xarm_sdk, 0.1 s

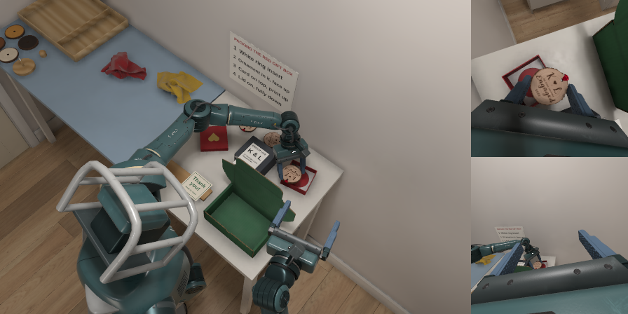R 450 -25 1290, 67 74 -7, 74 -66 13, 110. L 562 307 876, 4 -40 -92, -100 -7 -2, 71. Base. Camera 170 -376 2215, 14 50 -85, 97 -23 2
right.set_servo_cartesian([450.1, -24.8, 1289.7, 119.0, -81.7, 108.9])
right.set_gripper_position(850)
left.set_servo_cartesian([562.0, 306.6, 875.9, -178.9, -23.7, -86.5])
left.set_gripper_position(546)
base.move(0.0, 0.0, 0.0)

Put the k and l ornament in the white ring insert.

right.set_servo_cartesian([450.1, -24.9, 1289.8, 118.9, -81.7, 109.1])
left.set_servo_cartesian([584.7, 335.8, 880.9, -179.8, -23.2, -84.3])
left.set_gripper_position(511)
base.move(-0.2, -0.1, 0.0)
